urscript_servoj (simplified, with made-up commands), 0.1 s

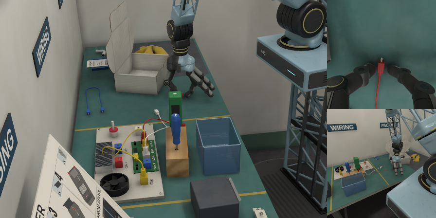R joints -7 40 -36 134 63 25 125, 470 -190 23, 0 0 -100, -88 47 0, 22, tips 0 -24 176, 30 124 157, 0 22 178, -30 124 157. Torso joints 508. Base. Camera 1009 1405 893, -24 -84 -49, -95 30 -5
servoj([-0.1161, 0.6895, -0.6251, 2.3450, 1.1073, 0.4309, 2.1732])
rq_move(218)
set_thumb([0.000, -0.024, 0.176])
set_index([0.030, 0.124, 0.157])
set_middle([0.000, 0.022, 0.178])
set_ring([-0.030, 0.124, 0.157])
set_torso([0.508])
set_base([0.000, 0.000, 0.0000])

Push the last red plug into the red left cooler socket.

servoj([-0.1120, 0.6933, -0.6200, 2.3421, 1.1115, 0.4292, 2.1680])
rq_move(231)
set_thumb([0.000, -0.020, 0.176])
set_index([0.030, 0.124, 0.158])
set_middle([0.000, 0.017, 0.178])
set_ring([-0.030, 0.124, 0.158])
set_base([0.000, 0.000, -0.0001])
